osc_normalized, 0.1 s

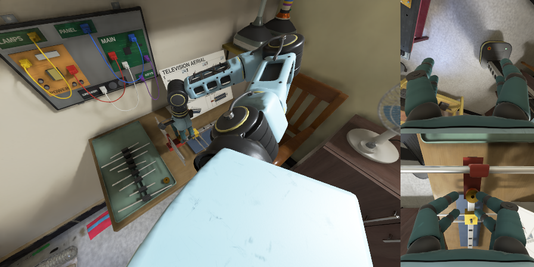R 303 -381 921, 1 1 -100, 86 -51 0, 28, tips 19 -22 131, 19 23 131, -19 22 131, -19 -22 131. L 305 441 1111, 0 0 -100, 0 -100 0, 112, tips 19 66 131, 19 -66 131, -19 -66 131, -19 66 131. Base. Head -66 52. Camera 82 -66 1417, 25 -56 -79, -91 -41 0

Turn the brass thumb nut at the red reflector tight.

[-0.016, -0.022, 0.017, 0.000, 0.000, 0.000, 0.50, 0.000, 0.000, 0.000, 0.000, 0.000, 0.000, 0.000, 0.000, 0.000, 0.000, 0.000, 0.000, -0.002, -0.002, 0.001, 0.000, 0.000, 0.000, -1.00, 0.000, 0.000, 0.000, 0.000, 0.000, 0.000, 0.000, 0.000, 0.000, 0.000, 0.000, 0.000, 0.000, 0.000, 0.000, 0.000, 0.000]
